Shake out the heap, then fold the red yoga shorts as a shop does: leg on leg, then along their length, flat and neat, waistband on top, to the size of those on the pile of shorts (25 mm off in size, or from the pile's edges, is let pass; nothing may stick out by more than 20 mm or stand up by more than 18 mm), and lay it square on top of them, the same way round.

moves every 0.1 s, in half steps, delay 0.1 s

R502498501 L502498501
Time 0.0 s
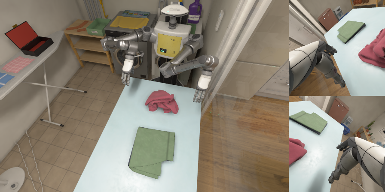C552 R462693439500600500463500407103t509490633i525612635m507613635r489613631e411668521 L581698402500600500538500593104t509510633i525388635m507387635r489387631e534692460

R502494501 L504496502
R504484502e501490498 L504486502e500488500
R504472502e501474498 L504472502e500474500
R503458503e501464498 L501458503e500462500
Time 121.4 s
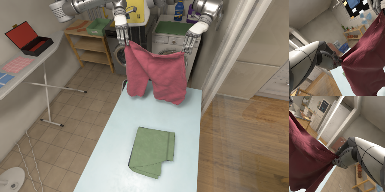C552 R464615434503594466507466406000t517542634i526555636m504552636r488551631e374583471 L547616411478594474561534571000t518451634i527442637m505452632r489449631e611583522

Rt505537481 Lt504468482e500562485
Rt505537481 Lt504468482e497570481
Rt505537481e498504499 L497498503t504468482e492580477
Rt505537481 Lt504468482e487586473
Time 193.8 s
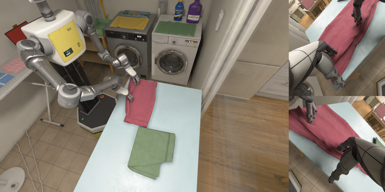C552 R442739427479598501598521494103t509490633i525609636m506613636r488613631e391642361 L455740477486599509417483553104t509510633i525393636m506387635r488387632e385715546

R484494502 L476498505e496498516
R483490499 L478498506
R483488499 L481494505
R482488501 L483490504
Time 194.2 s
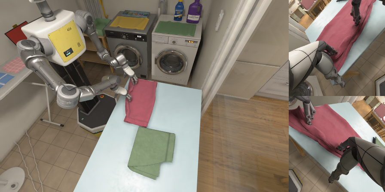C552 R439738428479598501598521494103t509490633i525609636m506613636r488613631e390642360 L451740478486598510417483553104t509510633i525392636m506387635r488387632e382715549

R484486502 L484488502
R484488502 L483488504
R482492501 L483488504
R478496502 L482488506
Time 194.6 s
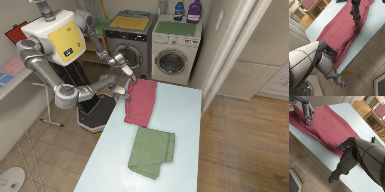C552 R436736428479598501598521494103t509490633i525609636m506613636r488613631e389641358 L447738479486598509417483553104t509510633i525392636m506387635r488387632e380715549

R476498501 L476492505
R476498501 L469496507
R476498501 L464498509
R478500502 L463500511
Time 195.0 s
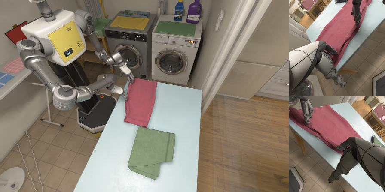C552 R432736428479598502598521494103t509490633i525609636m506613636r488613631e387641357 L443736480486599509417483553104t509510633i525393636m506387635r488387632e377715550

R478500502 L464498509
R478498502 L465498507
R482490501 L474490506
R484480502 L483482504
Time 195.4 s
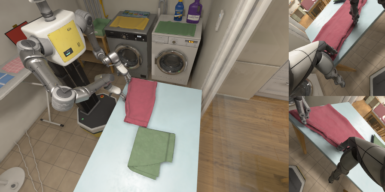C552 R427736428479598502598521494103t509490633i525609636m506613636r488613631e386641355 L435736482486599509417483553104t509510633i525393636m506387635r488387632e370714553

R487476501 L488478504e511500505
R488476502 L490476504e520498510
R488478502 L490476504e515500506
R488478502 L488478502e507502499
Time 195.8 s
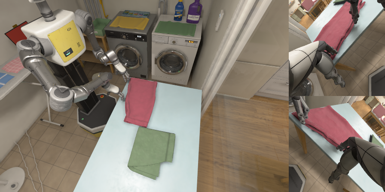C552 R425732428479598501598521494103t509490633i525609636m506613636r488613631e385639354 L432732483486598510417483553104t509510633i525393636m506387635r488387632e371714554

R491486501 L491486501
hold
hold
L499500502
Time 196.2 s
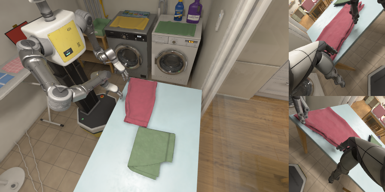C552 R423729428479598501598521494103t509490633i525609636m506613636r488613631e385637353 L431729483486598509417483553104t509510633i525393636m506387635r488387632e371714554

hold
hold
hold
L497500501
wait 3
